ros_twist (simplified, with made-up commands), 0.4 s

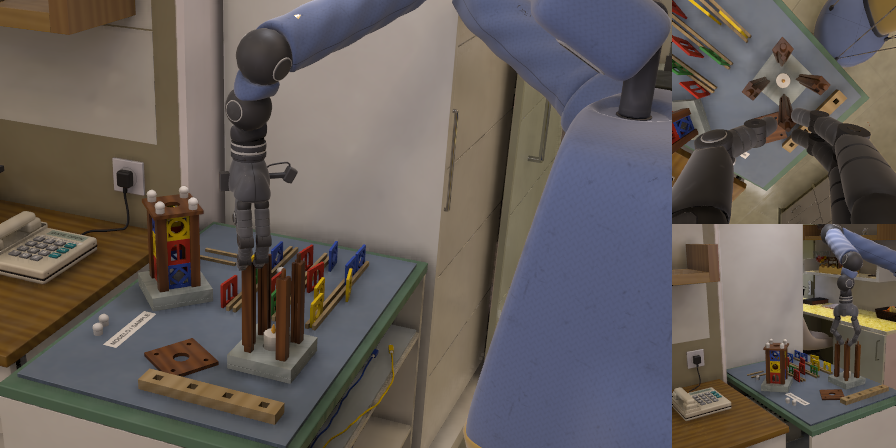R 683 0 231, -2 3 -100, -79 61 3, 18, tips 0 -20 176, 15 19 177, -15 21 177. Base. Camera -287 1128 930, 53 -75 -39, -81 -58 4

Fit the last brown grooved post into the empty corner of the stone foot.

twist: {linear: {x: 0.013, y: 0.009, z: 0.022}, angular: {x: -0.01, y: 0.10, z: 0.78}}
gripper: {position: 0.023}
thumb: {thumb_x: 0.000, thumb_y: -0.008, thumb_z: 0.003}
index: {index_x: 0.000, index_y: 0.004, index_z: 0.003}
middle: {middle_x: 0.000, middle_y: 0.003, middle_z: 0.003}
cmd_vel: {linear: {x: 0.000, y: 0.000}, angular: {z: 0.000}}
